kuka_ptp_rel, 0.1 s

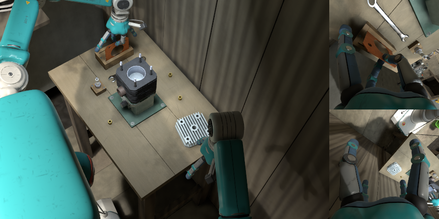R joints 88 46 -50 95 97 -112 -21, 454 -160 318, 0 0 -100, -1 100 0, 126, tips 0 -73 123, 72 0 123, 0 72 123, -72 0 123. L joints 76 81 -89 84 -74 79 -64, 443 485 108, -17 -3 -99, 17 -98 0, 0, tips 0 4 122, 83 0 118, 0 -5 122, -84 0 118. Torso joints 427. Base. Camera 94 -497 1399, 26 43 -86, 89 -45 4

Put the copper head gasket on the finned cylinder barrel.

L: PTP_REL {A1 0.31, A2 0.28, A3 0.12, A4 0.23, A5 0.08, A6 0.41, A7 0.07}
L: SET_index({index_x -0.9, index_y 0.0, index_z 0.2})
